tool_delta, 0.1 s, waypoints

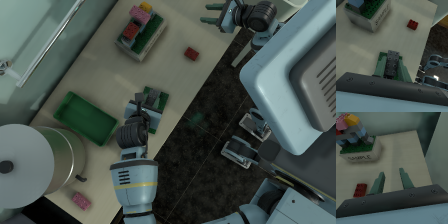R 129 934 439, -74 58 33, 40 0 92, 41. L -67 927 129, 20 77 60, 94 1 -33, 31. Base. Camera 1014, -1 100 9, 100 1 0

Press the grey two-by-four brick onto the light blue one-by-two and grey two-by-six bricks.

R500500501500500500500 L491501507499499499470 B500500500
